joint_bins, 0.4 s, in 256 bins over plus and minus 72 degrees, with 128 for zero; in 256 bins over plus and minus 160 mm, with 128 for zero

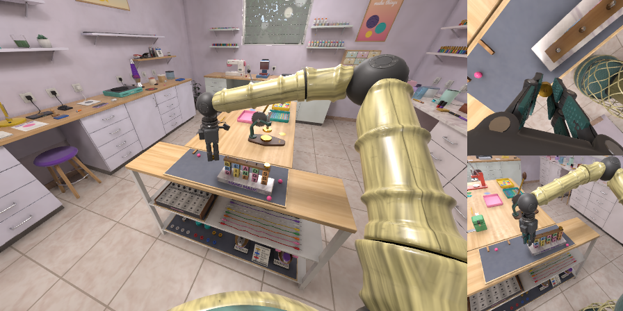R joints 123 29 62 102 -64 -75 -27, 719 -46 162, 0 0 -100, -100 0 0, 21. Torso joints 494. Base. Head -12 36. Camera 136 -19 578, 79 -17 -59, -21 -98 0

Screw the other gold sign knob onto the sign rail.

125 137 137 131 124 118 58 1 128 128 128 128 128 128
